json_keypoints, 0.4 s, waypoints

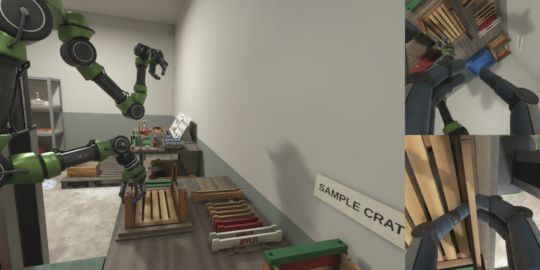R 328 -68 64, -10 2 -99, -100 0 10, 5, tips 0 -11 145, 12 11 146, -12 11 147. L 447 245 595, 17 -61 -77, 74 -44 51, 18, tips 0 18 146, 12 -17 146, -12 -17 147. Base. Camera 393 -850 490, 26 95 -18, 97 -25 6
{"right": {"points": [339.5, -70.3, 183.4, 339.9, -68.0, 62.8, 315.3, -67.9, 65.2], "thumb": [0.0, -10.9, 144.6], "index": [11.5, 10.8, 146.3], "middle": [-11.5, 10.9, 146.6]}, "left": {"points": [426.1, 318.3, 688.2, 460.5, 236.6, 605.1, 432.8, 253.1, 585.9], "thumb": [0.0, 17.8, 145.6], "index": [11.5, -17.0, 146.3], "middle": [-11.5, -16.7, 146.8]}, "base": [0.0, 0.0, 0.000]}

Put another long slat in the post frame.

{"right": {"points": [339.6, -70.2, 182.4, 345.0, -67.9, 61.3, 310.5, -67.9, 64.7], "thumb": [0.0, -16.2, 144.7], "index": [11.5, 15.1, 146.4], "middle": [-11.5, 15.2, 146.6]}, "left": {"points": [426.4, 318.4, 688.1, 460.9, 236.5, 605.2, 432.7, 253.2, 585.7], "thumb": [0.0, 18.0, 145.2], "index": [11.5, -16.2, 146.6], "middle": [-11.5, -16.4, 146.4]}, "base": [0.1, 0.0, 0.000]}
